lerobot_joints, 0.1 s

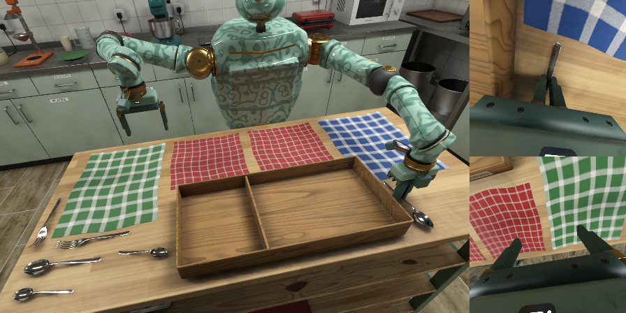R joints 43 110 -21 122 146 -110 59, 352 -449 182, 0 0 -100, 0 -100 0, 110. L joints 97 24 -89 43 119 -102 50, 677 277 12, 0 -1 -100, 1 100 -1, 8. Torso joints 227. Base. Camera 1079 -279 606, -76 12 -63, 20 98 -6
{"right_j1.pos": 43.4, "right_j2.pos": 109.7, "right_j3.pos": -20.7, "right_j4.pos": 122.2, "right_j5.pos": 145.5, "right_j6.pos": -109.7, "right_j7.pos": 59.0, "right_grip.pos": 100, "left_j1.pos": 96.6, "left_j2.pos": 24.0, "left_j3.pos": -89.3, "left_j4.pos": 42.5, "left_j5.pos": 119.3, "left_j6.pos": -101.5, "left_j7.pos": 49.7, "left_grip.pos": 8, "t1.pos": 226.8, "forward.pos": 0.0, "left.pos": 0.0, "turn_left.pos": 0.0}

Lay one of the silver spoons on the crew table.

{"right_j1.pos": 43.5, "right_j2.pos": 109.8, "right_j3.pos": -20.8, "right_j4.pos": 122.3, "right_j5.pos": 145.5, "right_j6.pos": -109.6, "right_j7.pos": 59.0, "right_grip.pos": 100, "left_j1.pos": 97.4, "left_j2.pos": 25.0, "left_j3.pos": -89.2, "left_j4.pos": 44.2, "left_j5.pos": 119.9, "left_j6.pos": -102.8, "left_j7.pos": 51.0, "left_grip.pos": 0, "t1.pos": 226.9, "forward.pos": 0.0, "left.pos": 0.0, "turn_left.pos": 0.0}
